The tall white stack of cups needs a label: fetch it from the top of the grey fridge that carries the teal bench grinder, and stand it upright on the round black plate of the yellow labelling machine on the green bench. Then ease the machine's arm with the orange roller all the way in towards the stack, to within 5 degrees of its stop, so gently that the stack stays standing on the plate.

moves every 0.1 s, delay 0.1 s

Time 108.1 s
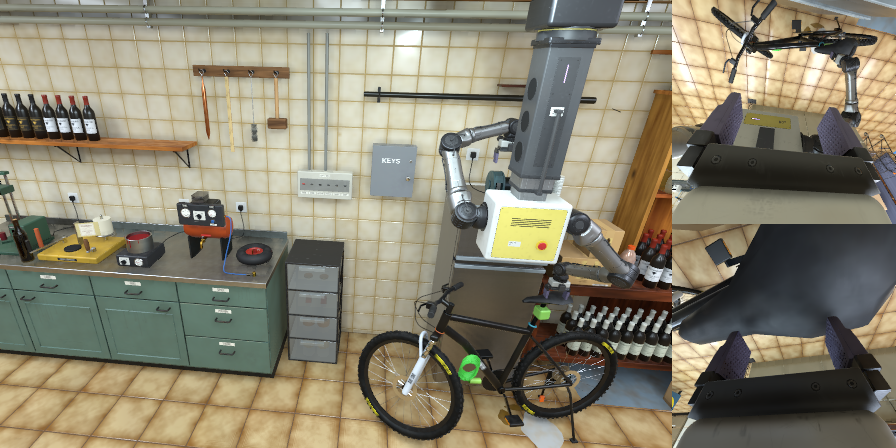C523 R815796695500600500599500490094e834715624 L718611720500600500600500490094e641589710

hold
R500496500
R500490500
R500482499
R500475497
R500470495
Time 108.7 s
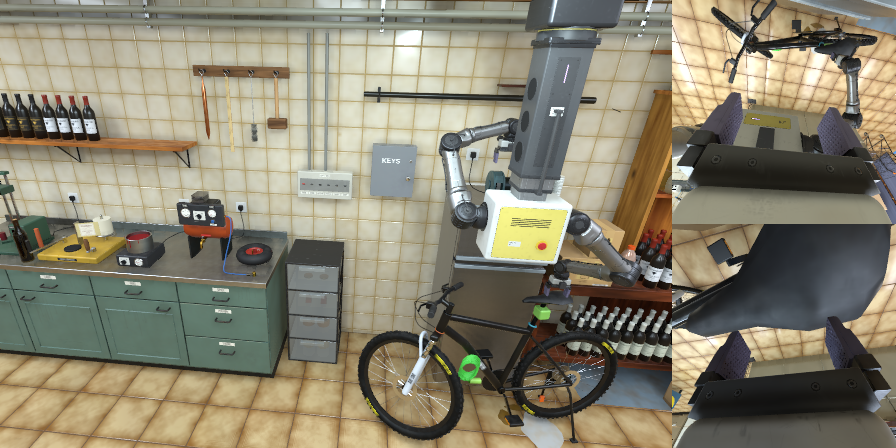C523 R814790695500600500599500490094e836713623 L718611720500600500600500490094e641589710

R499469493
R499472493
R500479494
R500487496
hold
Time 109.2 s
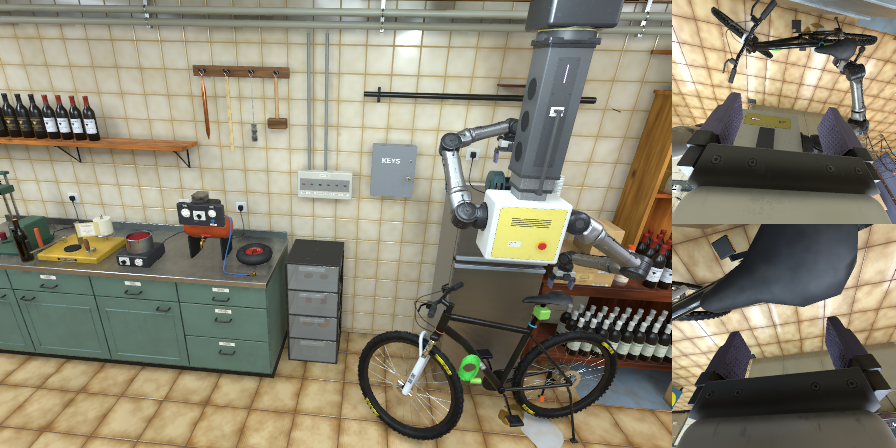C523 R814776692500600500600500490094e843703620 L718611720500600500600500490094e641589710

hold
hold
B500500498
B500500491
B500500482
B500500472
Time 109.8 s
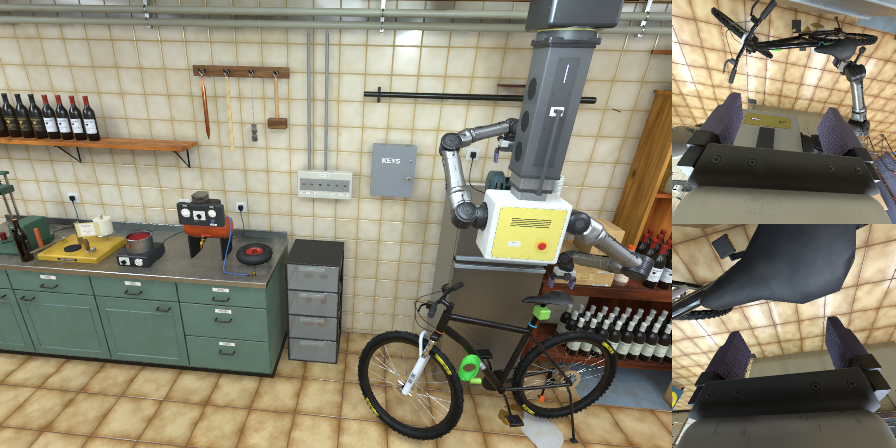C523 R815776690500600500599500489094e843702619 L719611720500600500599500489094e641589711

B500500463
B500500455
B500500447
B500500440
B500500434
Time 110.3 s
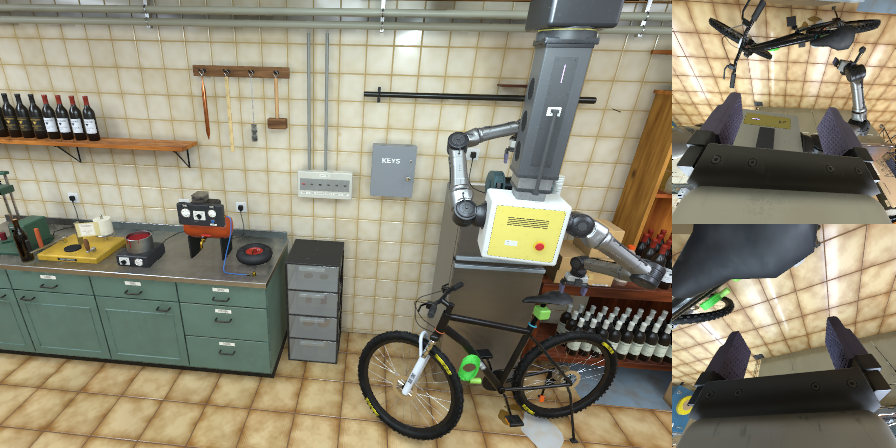C523 R823776674500600500597500475094e841702599 L732611717500600500597500475094e654589719

B500500429
B500500424
B500500420
B500500418
B500500416
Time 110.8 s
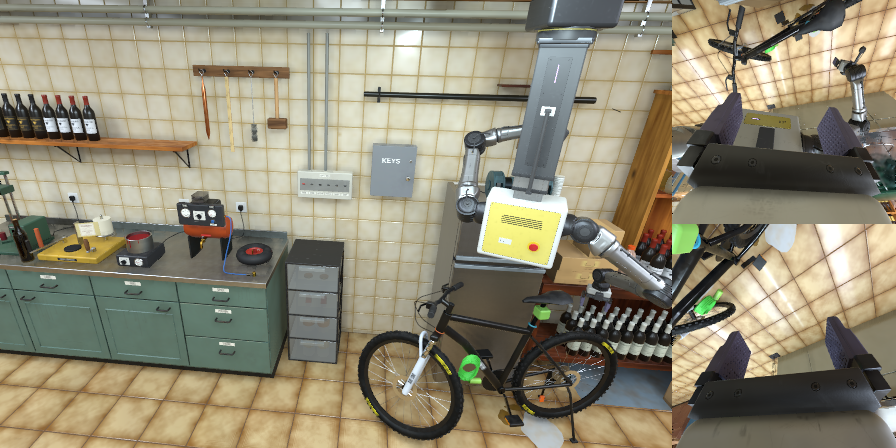C523 R831776641500600500587500450094e828702564 L755611707500600500587500450094e681589729

B500500416
B500500417
B500500419
B500500421
B500500425
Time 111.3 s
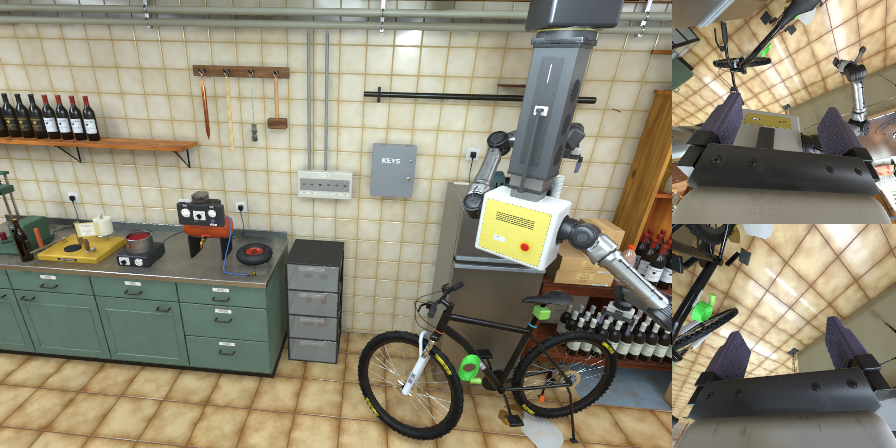C523 R830776602500600500568500426094e804702529 L777611687500600500568500426094e713589731

B500500430
B500500435
B500500441
B500500449
B500500457
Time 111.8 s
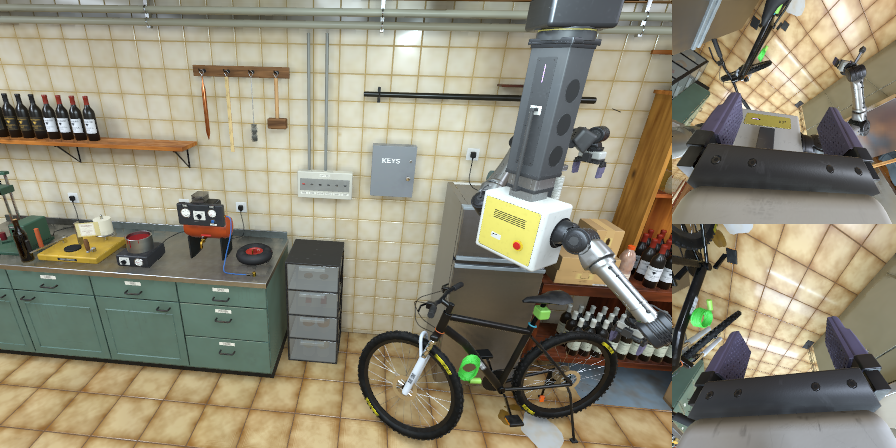C523 R819776571500600500547500412094e776702507 L790611667500600500547500412094e739589726

B500500466
B500500474
B500500484
B500500493
hold
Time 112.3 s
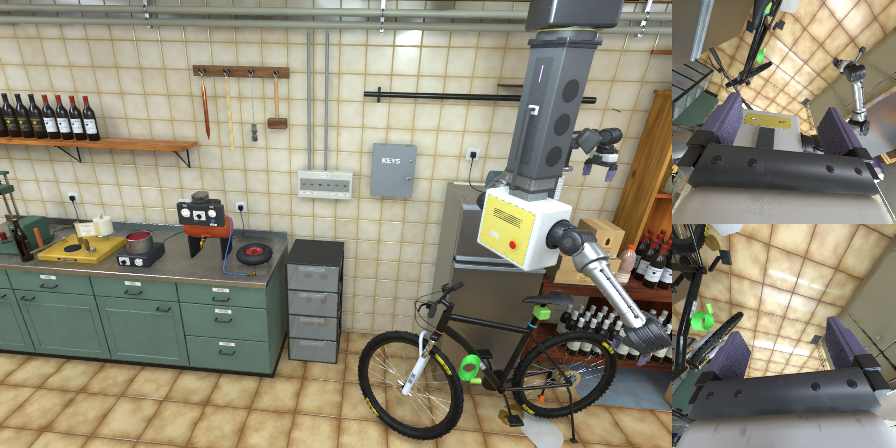C523 R812776558500600500536500407094e761702500 L794611657500600500536500407094e750589721

hold
L502501509500501500500
L504503519500502500500
L507505532500504500500
L509506541500505500500
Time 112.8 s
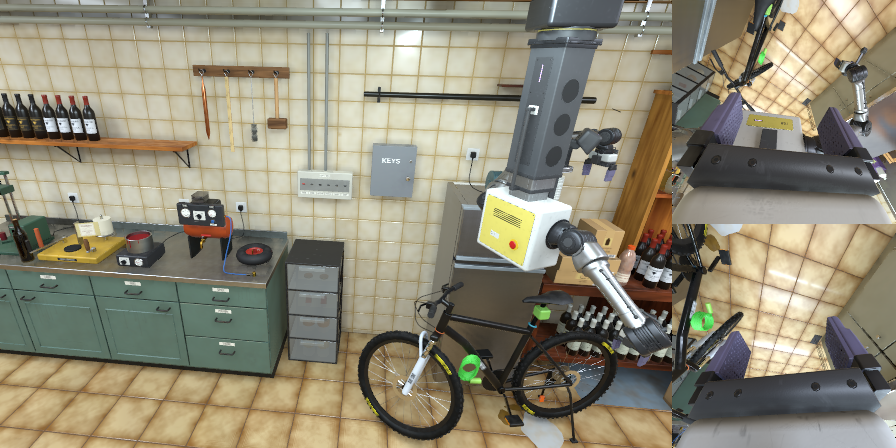C523 R812776558500600500536500407094e761702500 L795612661500600500535500406094e750591724

L511508552500506500500e485509530
L512509559500507500500e481508531
L513509563500508500500e481510530
L514510563500508500500e483509526
L514510563501508500500e483508522
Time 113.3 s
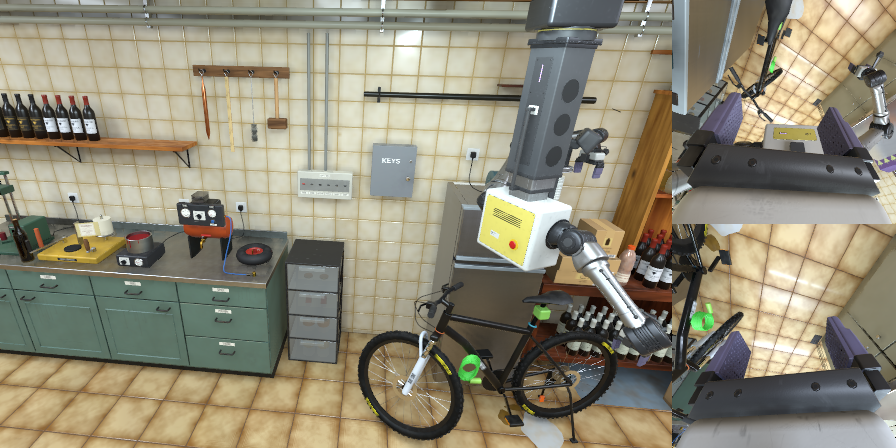C523 R812776558500600500536500407094e761702499 L801616688500600499523499403094e743597739

L513510563501508500500e484506518
L513509563500508500500e489510517
L513508563500507500500e494514516
L514510563501507500500e498516514
L514511562501508499500e498508508
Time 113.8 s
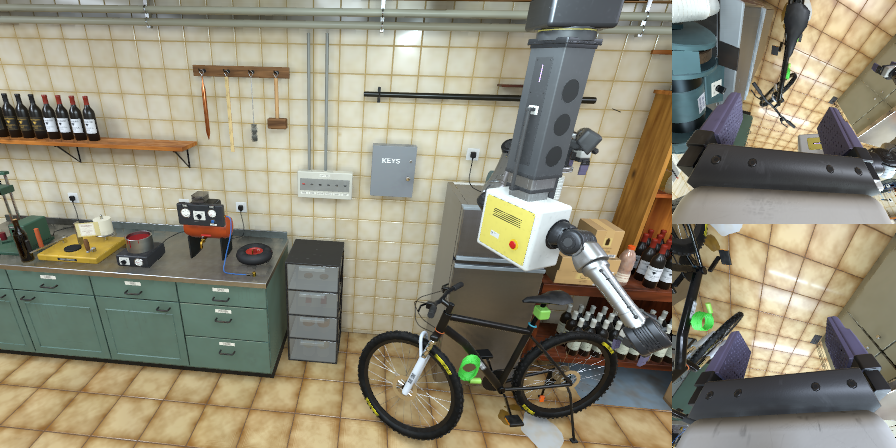C523 R812776558500600500536500407094e761702499 L808621722499600499509499400094e736602750

L514510562501508499500e500506505
L513509561501507500500e506509503
L512508555500507500500e511511501
L511507547500506500500e512510498
L509506535501504499500
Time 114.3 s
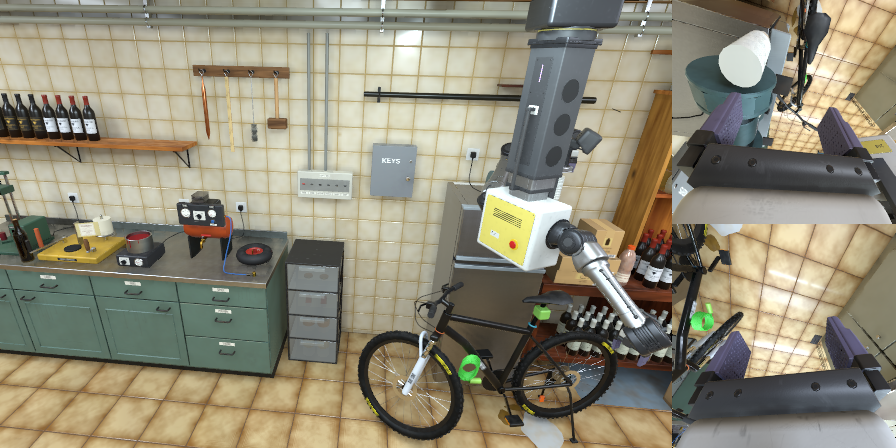C523 R812776558500600500536500407094e761702500 L815626754499600499495499400094e738608753

L507504524501503499500
L504502513
hold
hold
hold
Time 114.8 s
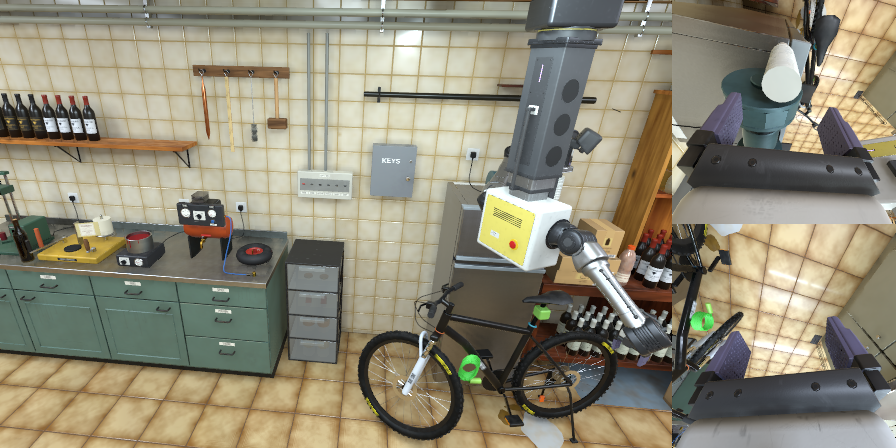C523 R812776558500600500536500407094e761702500 L817628765500600500490500400094e742610752

hold
hold
L501500500
hold
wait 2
L503507500500500500496
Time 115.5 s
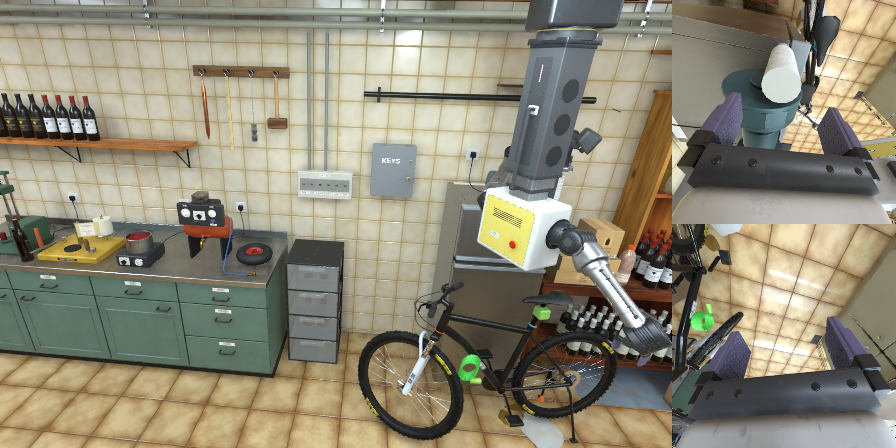C523 R812776558500600500536500407094e761702500 L818628765500600500490500400094e742610751

L505515501500500500489
L506524502
L505529503500500501487
L503532502
L501531501500500500496e494511510
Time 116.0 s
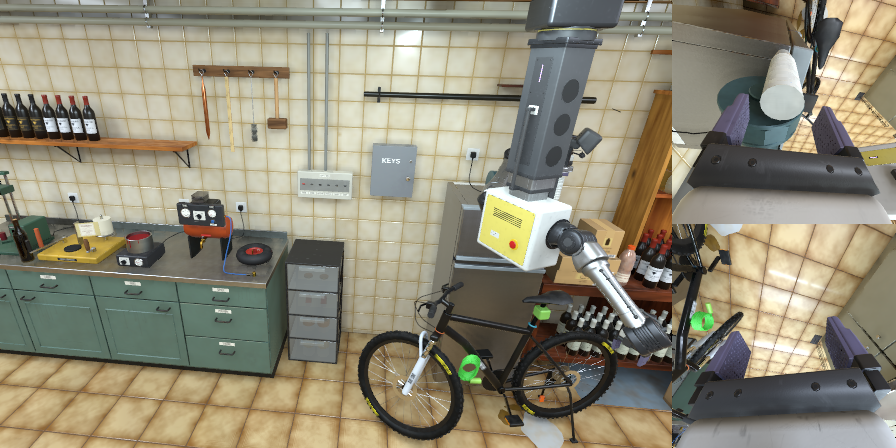C523 R812776558500600500536500407094e761702500 L820637766500600500490500400076e743614754

L500527500e493508508
L500521500500500500478
L500512500
L500505500
hold
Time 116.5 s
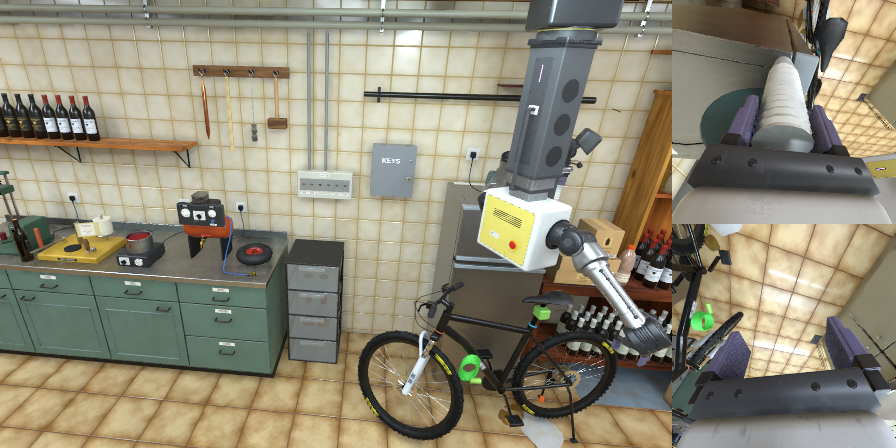C523 R812776558500600500536500407094e761702499 L820650766499600500490500400056e741619757

hold
L500501500500500500493
L500501500500500500504
L500500500
L501494500
L503486499
L504483499500499499500
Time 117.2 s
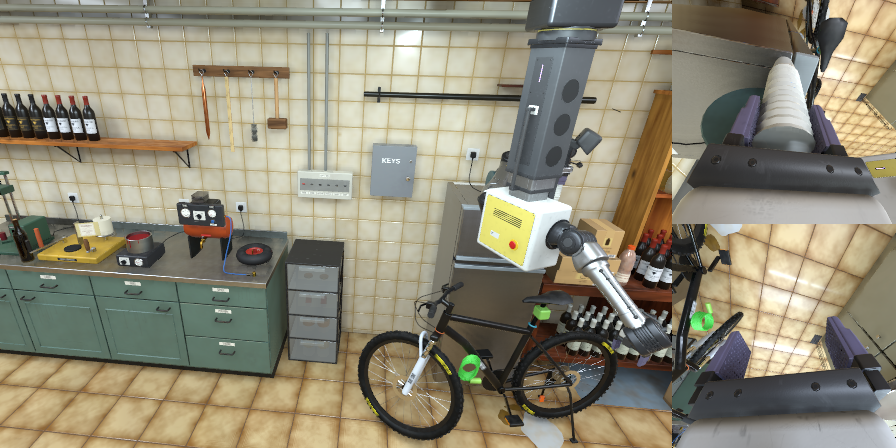C523 R812776558500600500536500407094e761703499 L821648766499600500490500400056e741619757

L504484497500497499500
L504484491500492500500
L504482481500487500500
L503488468501484500500
L499495457500482500500e496488497
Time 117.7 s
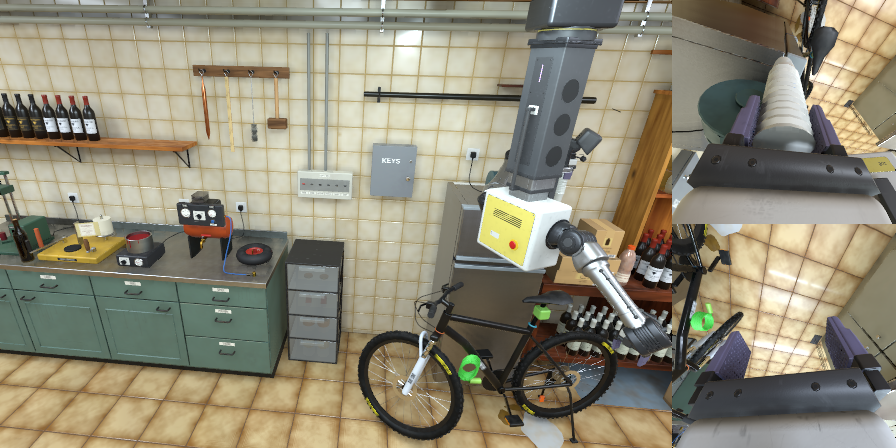C523 R812776558500600500536500407094e761702499 L823639760500600500504500400056e744615753

L498499449500480500500e495487496
L496499445500479500500e497487494
L492500445499478500500e496488495
L486501448499477500500e492488497
L477502458499478500500e486489503
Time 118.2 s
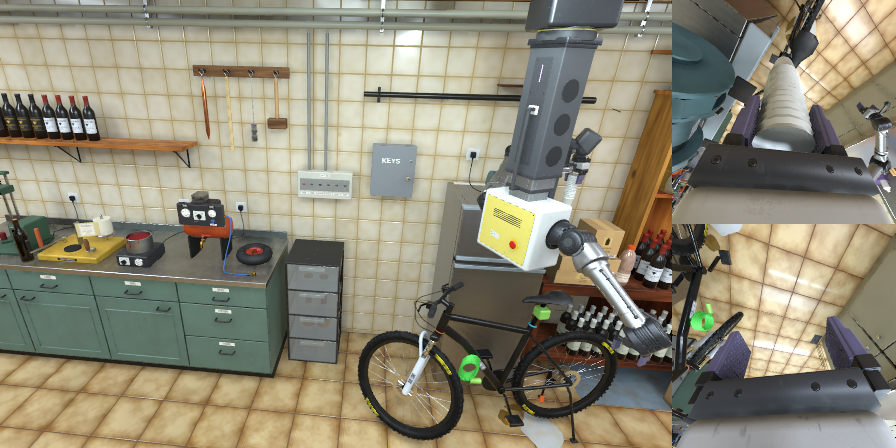C523 R812776558500600500536500407094e761702500 L820639733500600501541501409056e742609750

L471503469499481500500e481491507
L474502482499486500500
L481502491500491500500
L490501496500495500500
hold
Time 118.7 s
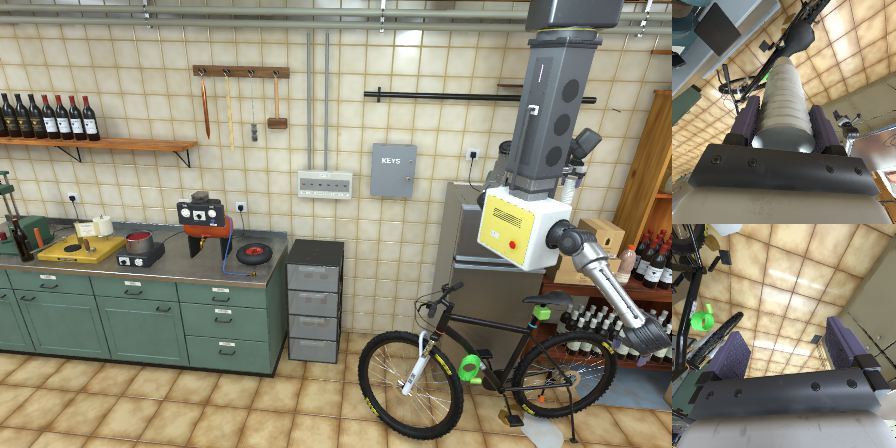C523 R812776558500600500536500407094e761702500 L808640721501600501564500423056e734605753

hold
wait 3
B497501499
B492504499
B487507500
B481509501
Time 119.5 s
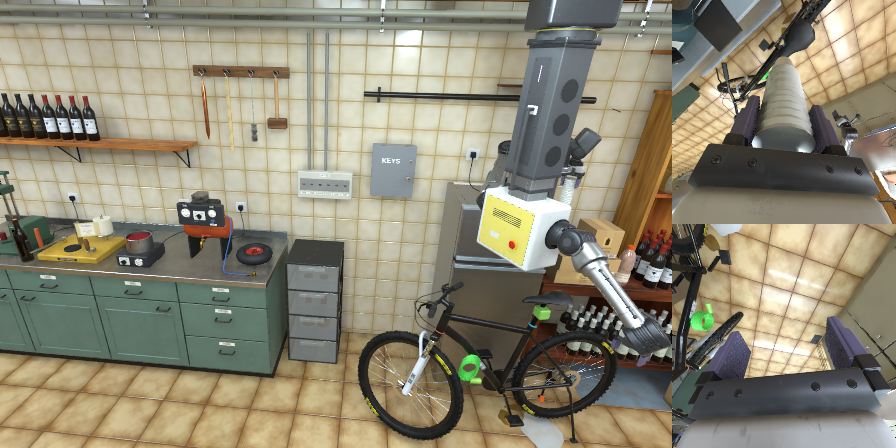C523 R811776557500600500536500407094e760702500 L807640720501600500564500423056e733604753

B475512500
B470515500
B466518500
B461520500
B456522499
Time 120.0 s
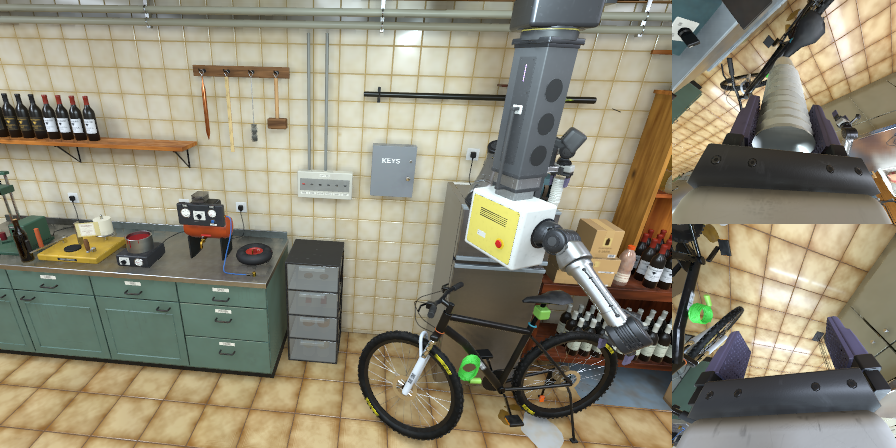C523 R795776559500600500536500407094e745702501 L792640722501600500564500424056e717604755

B452524500
B448526500
B445527500
B442529499
B439531500
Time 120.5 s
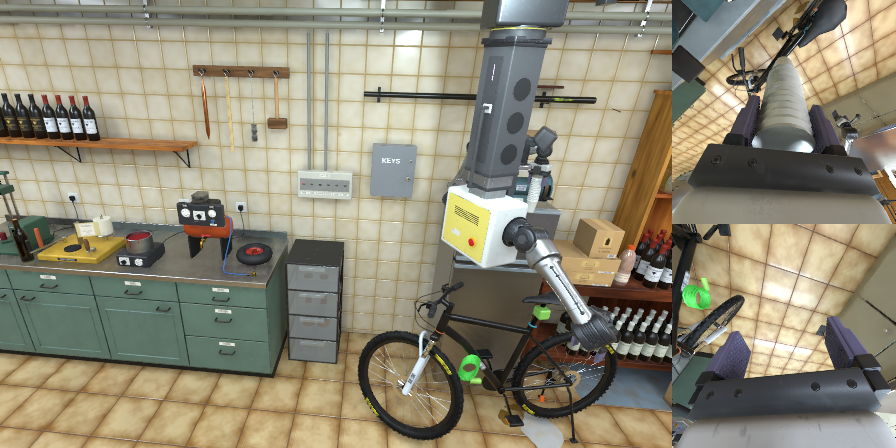C523 R766776562500600500536500407094e716702504 L763640725501600500564500423056e688604757

B436532500
B435532500
B434533500
B433533500
B432534500
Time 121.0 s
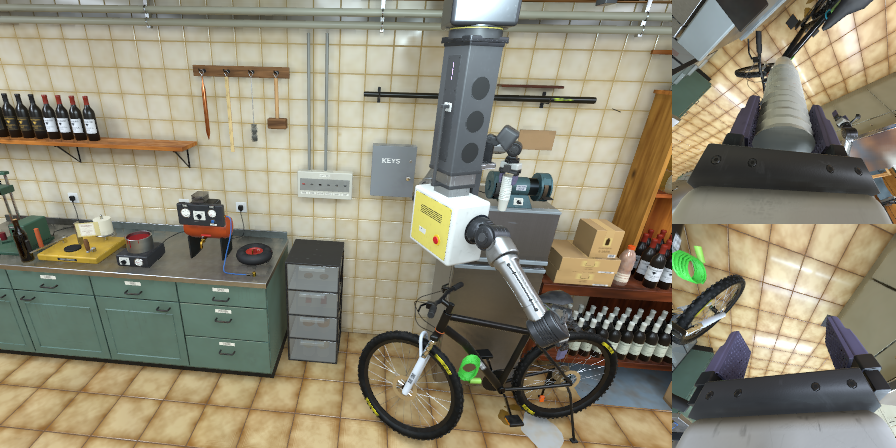C523 R729776565500600500536500407094e678702507 L725640728501600500564500423056e651604761

B433534499
B433533499
B434532500
B436532500
B438531500
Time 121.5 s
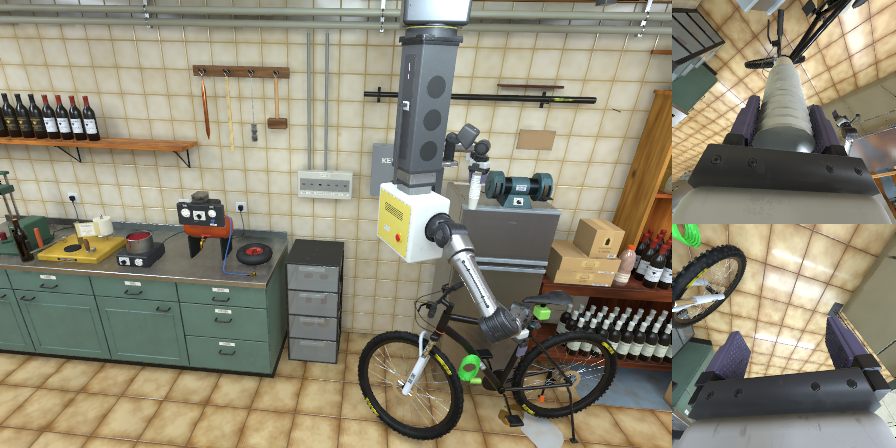C523 R689776569500600500536500407094e638702511 L686640732501600500564500423056e611604765

B440530500
B442529500
B446527500
B449525500
B453523500
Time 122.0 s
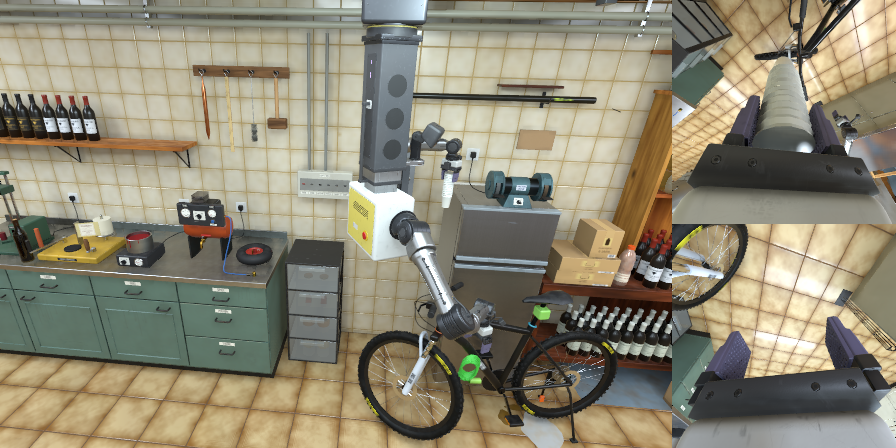C523 R654776572500600500536500407094e603702514 L651640736501600501564500423056e577604768

B458521499
B463519499
B467516500
B472513500
B478511500
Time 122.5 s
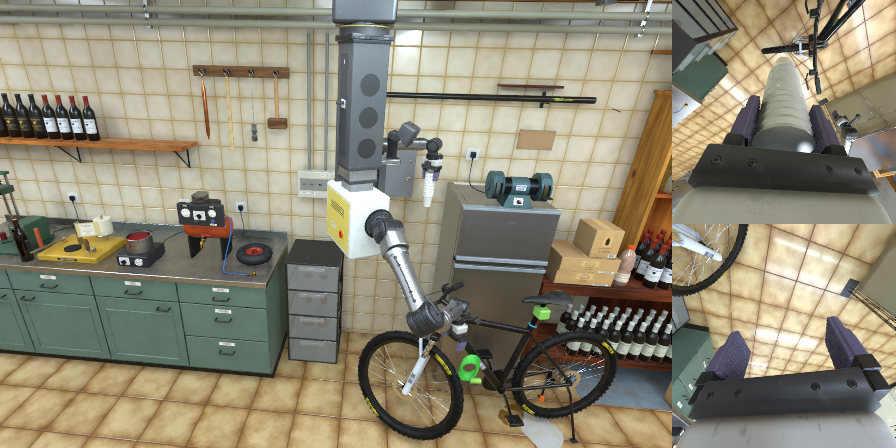C523 R630776575500600500536500407094e579702517 L627640738501600501564500423056e553604770

B483509500
B488506500
B494503500
B498501500
B498501501
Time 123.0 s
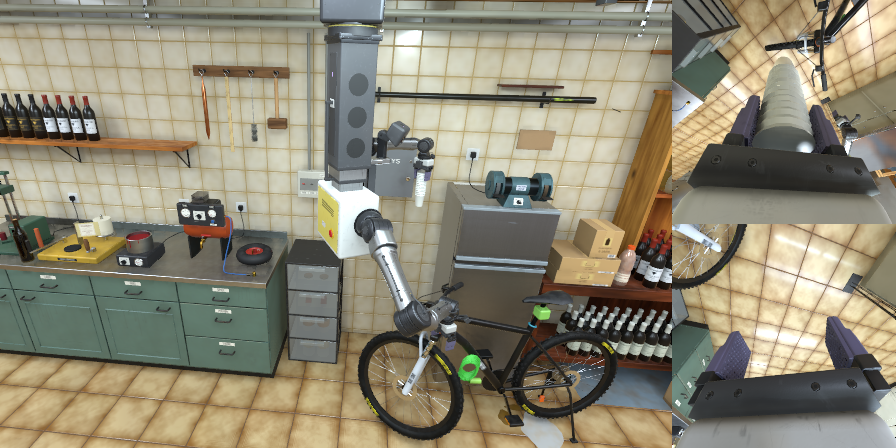C523 R620776575500600500536500407094e570702518 L617640738500600500564500423056e543604771

B495503503
B491504504
B488505505
B486507506
B483509508
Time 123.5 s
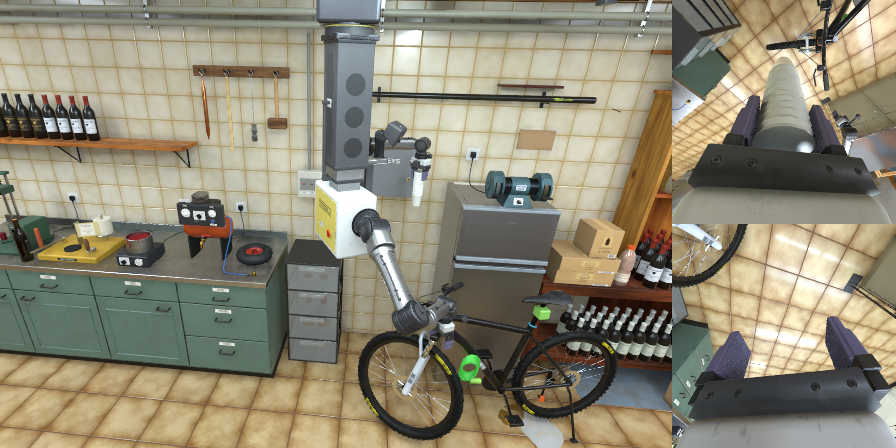C523 R618776576500600500537500407094e567702518 L613640740501600500565500424056e539604772

B480511509
B478512510
B475513511
B473514513
B470516514
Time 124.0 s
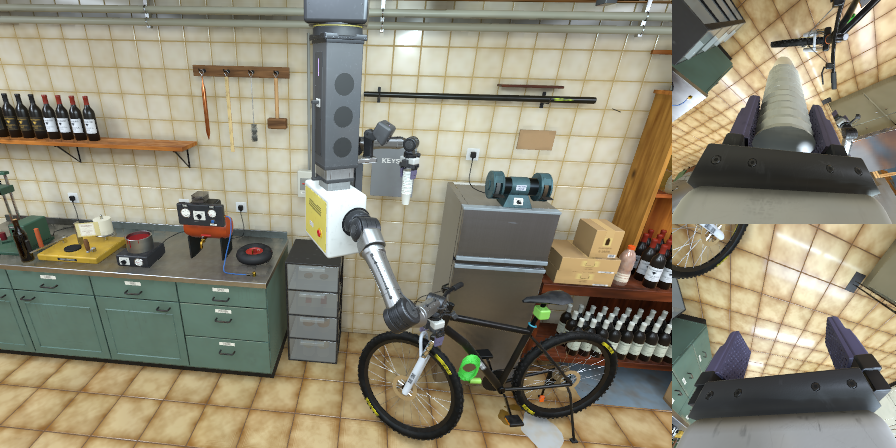C523 R608776582500600500540500408094e560702522 L598640745501600501567500426056e522604774

B468518515
B466521516
B463522517
B461523518
B459526519
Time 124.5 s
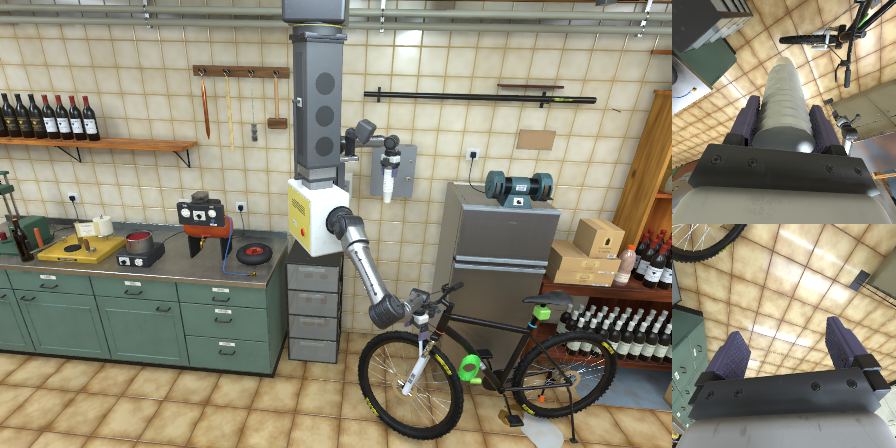C523 R592776590500600500545500411094e547702527 L572640752501600501572500430056e495604777

B457528520
B455530521
B454532522
B452534522
B451536523
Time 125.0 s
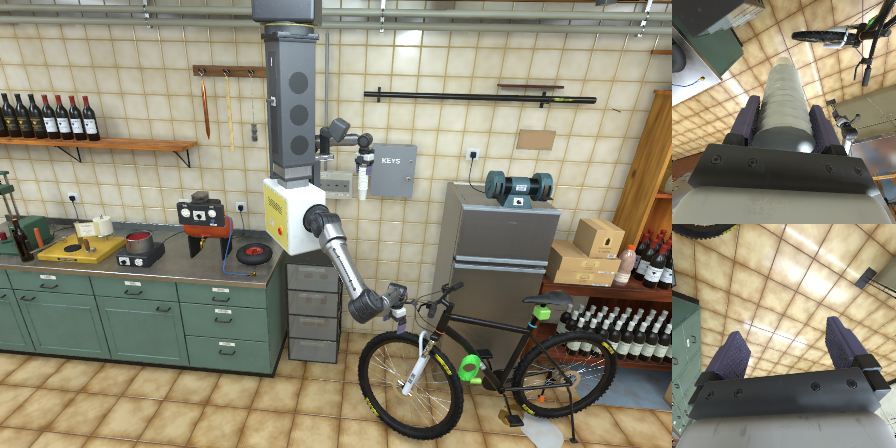C523 R568776601500600500551500414094e528702536 L536640761501600501577500436056e458604781

B450539524
B449541525
B447543526
B447545526
B447547526
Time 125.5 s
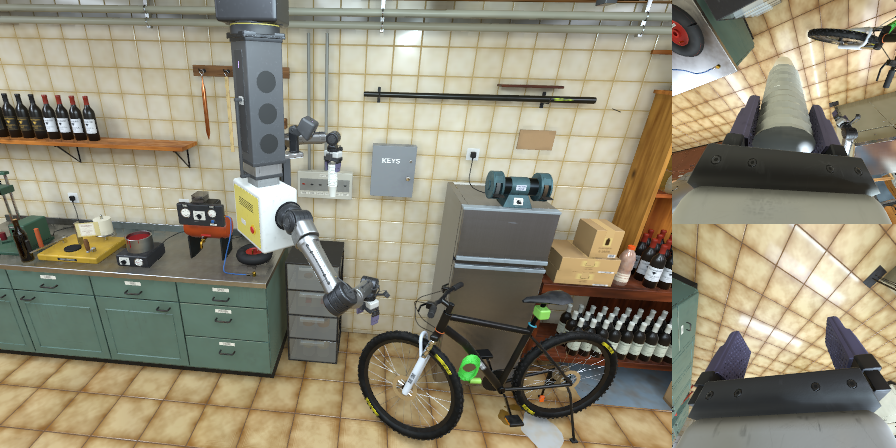C523 R538776615500600500559500419094e504702546 L492640772500600501582500443056e412604784

B447549527
B446551528
B447553528
B447556528
B448557528
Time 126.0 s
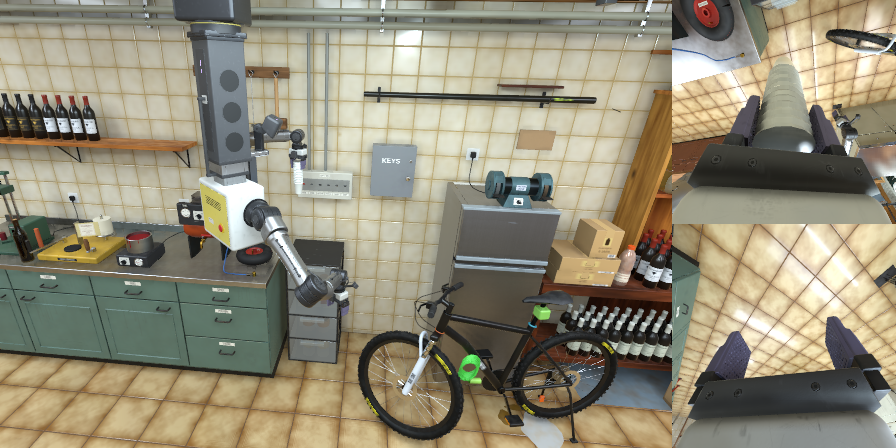C523 R503776631500600500567500426094e476702559 L441640783500600501587500451056e360604787

B448558529
B449560529
B451561529
B452562529
B453563529
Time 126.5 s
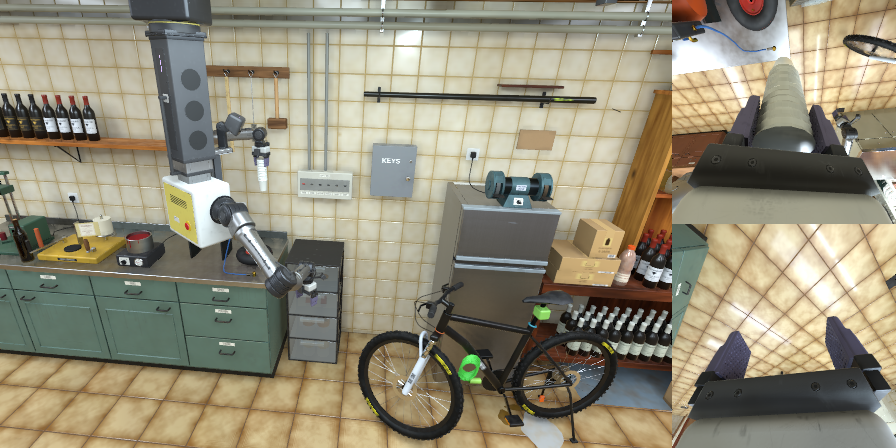C523 R463776649500600500574500433094e445702574 L386640793500600501592500461056e305604788

B455564528
B456565528
B458565528
B460565529
B462565528
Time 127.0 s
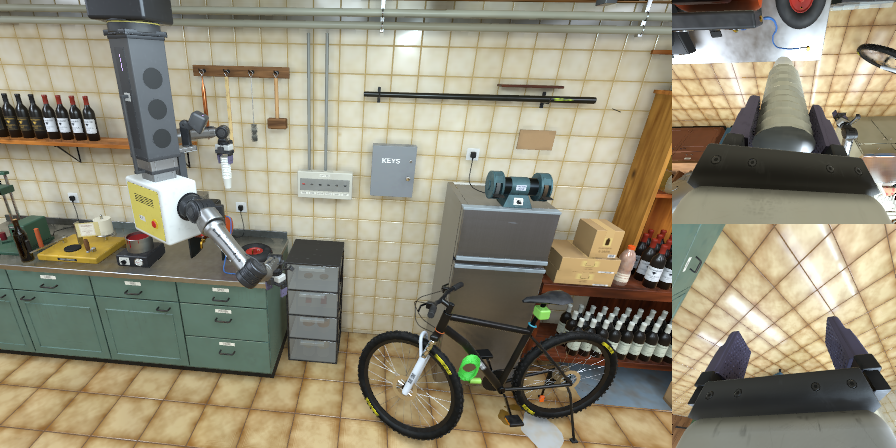C523 R423776666500600500581500441094e412702590 L331640801500600501596500471056e251604788

B464564527
B466564527
B468563527
B470562526
B472561525
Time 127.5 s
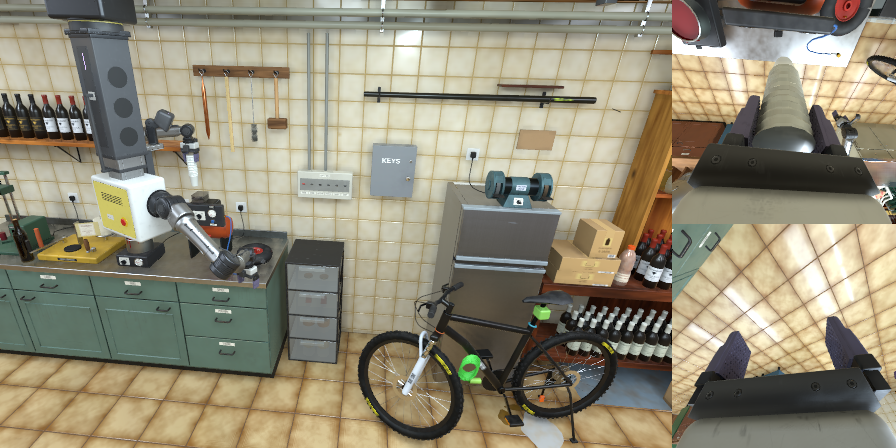C523 R383776683500600500587500450094e380702606 L278640808500600501598500481056e200604787

B474561525
B476559524
B477557523
B479555522
B481553522
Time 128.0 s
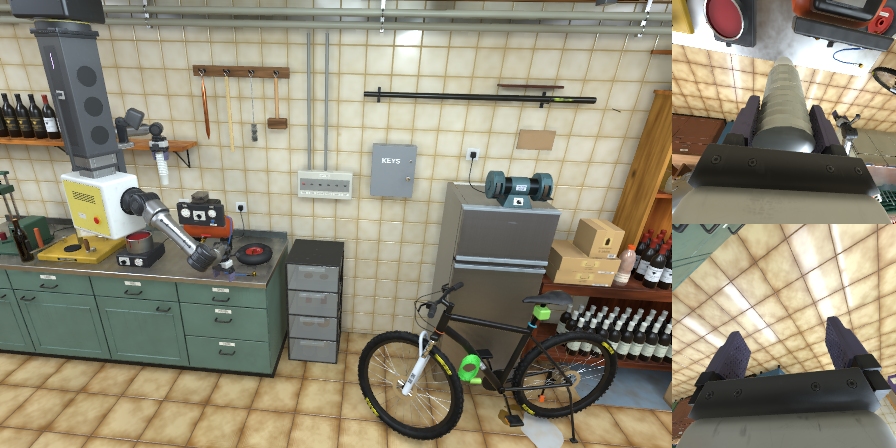C523 R347776698500600500591500458094e351702621 L231640813500600501599500490056e155604784

B483551521
B485549520
B486546519
B487544518
B489541517
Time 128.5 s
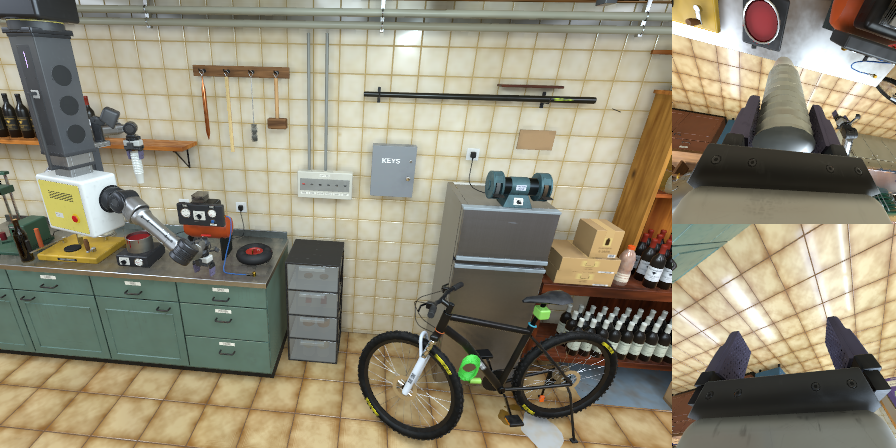C523 R317776710500600500594500465094e327702633 L193640816500600501600500497056e119604782

B490539516
B491536515
B493533513
B494530512
B494527511
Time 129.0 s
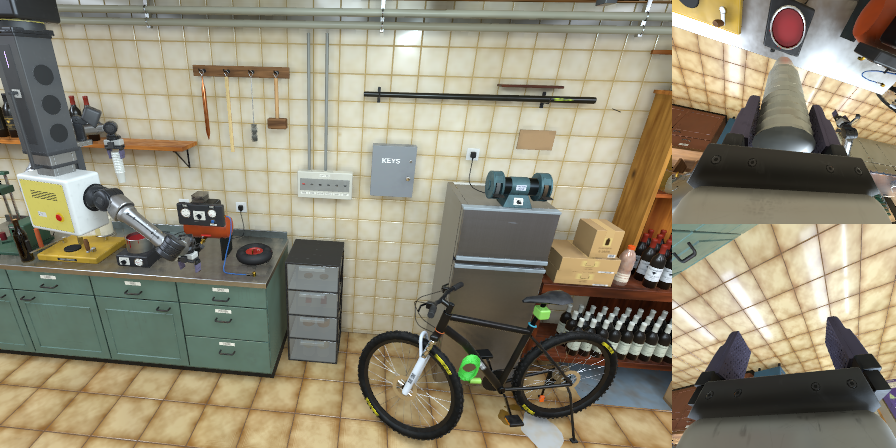C523 R294776719500600500595500470094e308702643 L164640817500600501600500503056e092604779

B495524510
B497516509
B499506508
B500500506
B500499505
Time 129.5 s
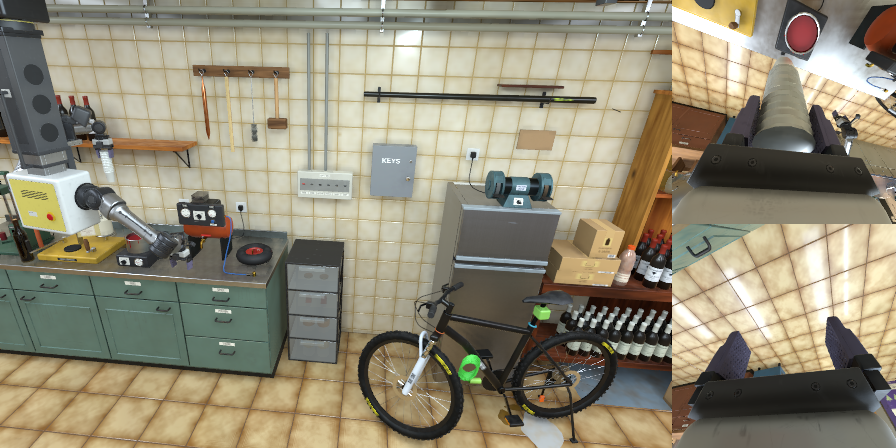C523 R282776724500600500596500474094e299702649 L148640818500600501600500507056e078604777

hold
B500500502
hold
hold
hold
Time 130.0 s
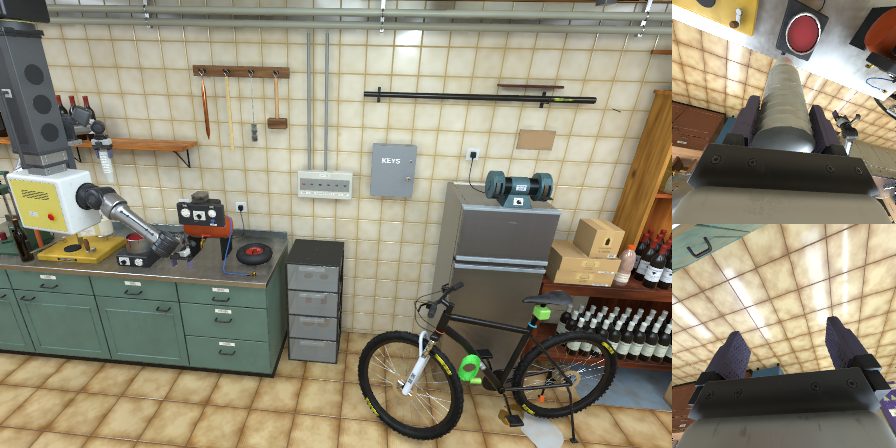C523 R282776725500600500597500475094e300702650 L147640818500600501600500508056e078604776

L493506501500499500500
L485513502500498500500
L474522504500497500500
L466528506500495500500
L457535507500494500500e465520492
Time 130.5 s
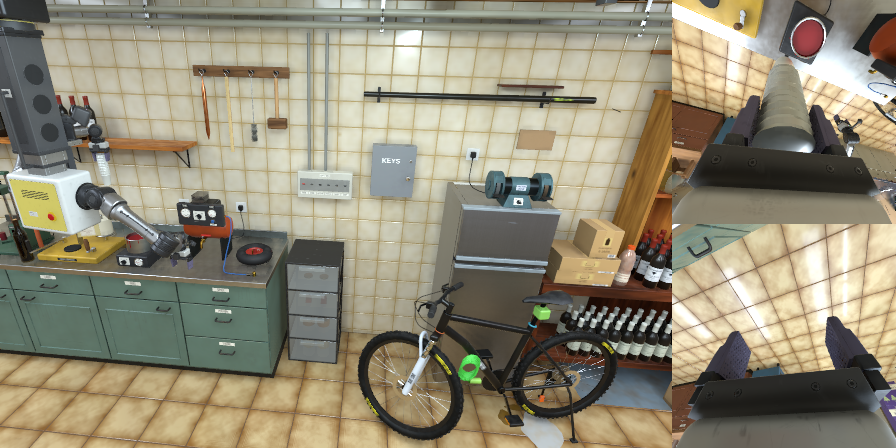C523 R282776725500600500597500475094e300702650 L140647819500600501599500511056e072608776

L452540507500493500500e463523490
L450542507500493500500e463526488
L450543507499493500500e466527488
L450542508500493500500e468526486
L450542508500493500500
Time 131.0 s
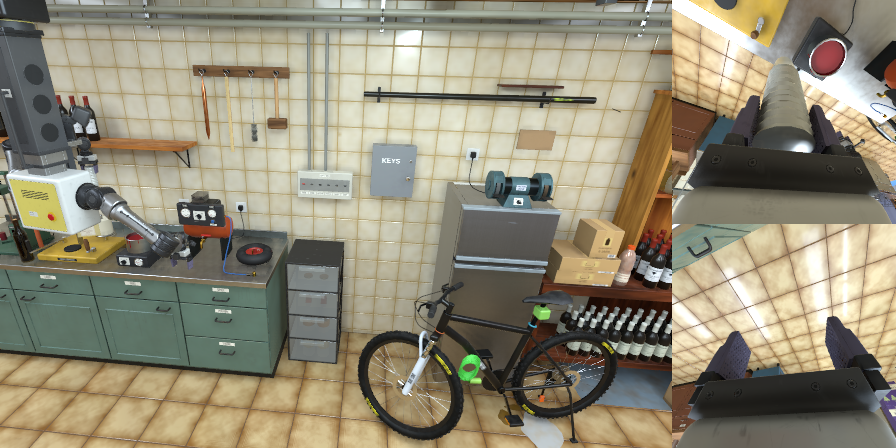C523 R282776725500600500597500475094e300702650 L114669823500600500597500524056e053621770

L449542507500493501500
L449543507500493500500
L450542508500494500500
L450542508500493500500
L450542508500493501500
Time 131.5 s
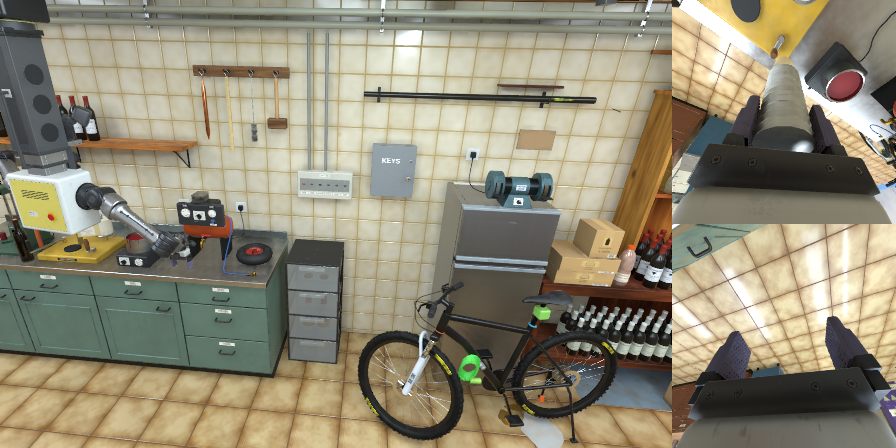C523 R282776725500600500597500475094e300702650 L087691827500600500594500535056e039635763

L450543507500493500500
L451543507501494500500
L452544507501494500500e492521493
L456547507500493500500e496520497
L461550507500493500500
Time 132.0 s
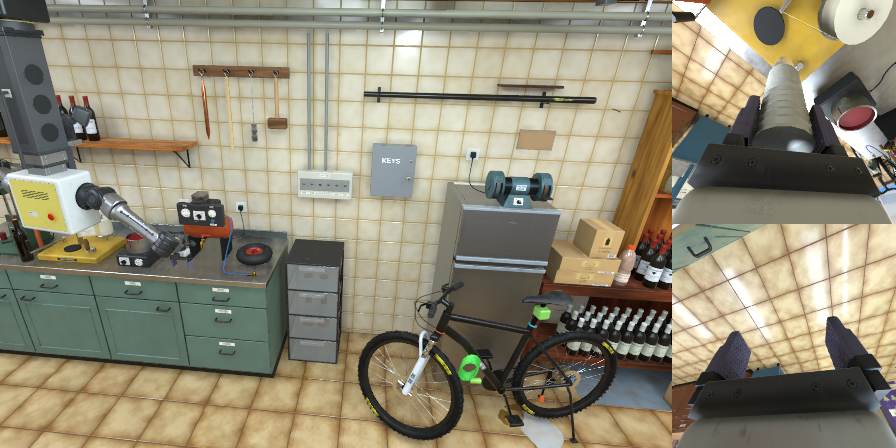C523 R282776725500600500597500475094e300702650 L061715830500600500589500546056e033646757

L470552505500493501500
L478553504501493501500
L486554503501493500500
L491553503500494500500
L495547502500496500500e515518517
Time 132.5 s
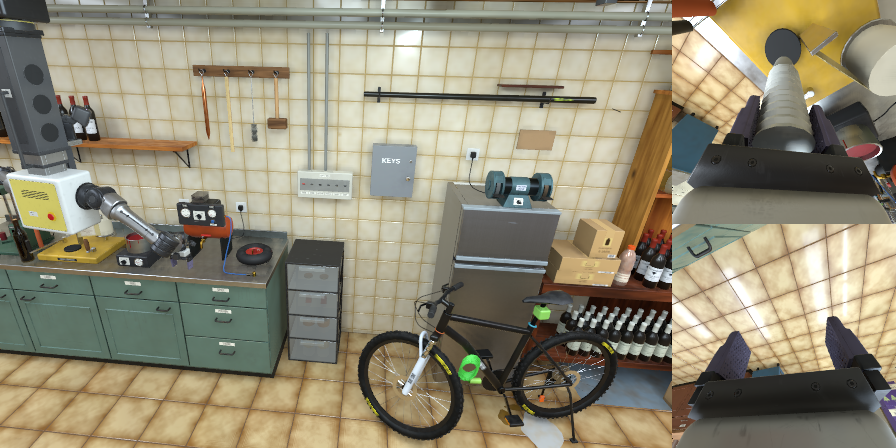C523 R282776725500600500597500475094e299702650 L048743832500600500582500558056e036656761

L498540502501497500500e514516515
L500531502
L501524501
L501514500
L501506500
